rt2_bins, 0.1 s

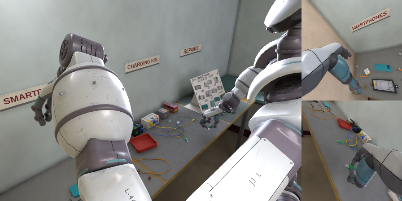R 327 -471 36, 7 3 -100, 93 35 7, 4, tips 24 39 132, 27 71 135, 9 55 79. L 621 414 488, 0 0 -100, -99 -17 1, 119, tips 22 14 152, 30 -130 154, 6 -130 154. Base. Camera 137 771 825, 41 -80 -44, -89 -46 0

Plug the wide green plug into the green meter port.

0 129 127 130 128 128 127 255 128 130 127 128 126 127 128 128 128 128 128 128 128 128 128 0 128 128 128 128 128 128 128 128 128 128 128 128
